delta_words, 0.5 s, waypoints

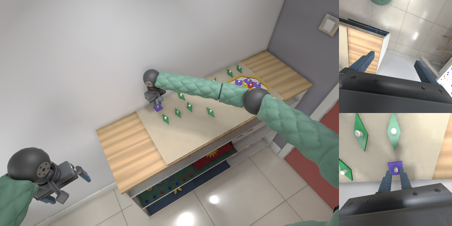R -144 940 732, 1 100 0, -77 1 -63, 23. L -378 667 186, 0 100 0, -83 0 -55, 110. Base. Camera 990, -6 82 57, 100 8 0

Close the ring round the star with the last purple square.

R left 2 down 3 away 1 tipaway 0 L right 2 up 1 B500500500
